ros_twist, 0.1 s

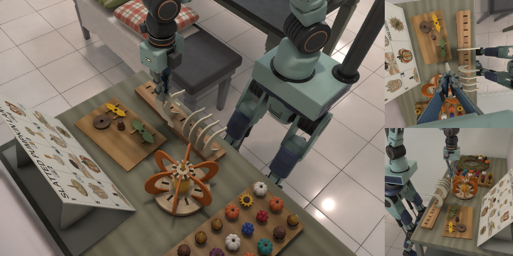R 474 -137 251, 0 0 -100, -99 -13 0, 4. Base. Camera 888 368 939, -45 -42 -79, -73 68 6

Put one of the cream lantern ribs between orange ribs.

twist: {linear: {x: 0.046, y: 0.114, z: -0.008}, angular: {x: -0.02, y: 0.02, z: -0.68}}
gripper: {position: 0.000}
cmd_vel: {linear: {x: 0.000, y: 0.000}, angular: {z: 0.00}}
